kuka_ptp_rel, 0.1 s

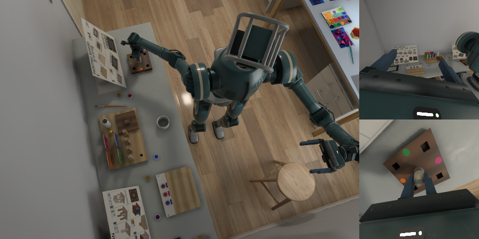R joints -51 4 118 59 -139 92 -24, -388 -498 74, 0 1 -100, -97 24 1, 25. L joints 66 30 -18 78 -55 88 -57, 503 140 578, -9 -99 -7, -96 11 -24, 110. Torso joints 503. Base. Camera 561 -428 1571, -29 8 -95, 18 98 3

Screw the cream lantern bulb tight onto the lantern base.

R: PTP_REL {A1 -0.12, A2 -0.05, A3 -0.15, A4 0.02, A5 0.23, A6 0.00, A7 12.65}
R: GRIP(20.9)
L: PTP_REL {A1 0.08, A2 -0.02, A3 -0.02, A4 -0.05, A5 0.00, A6 0.01, A7 0.03}
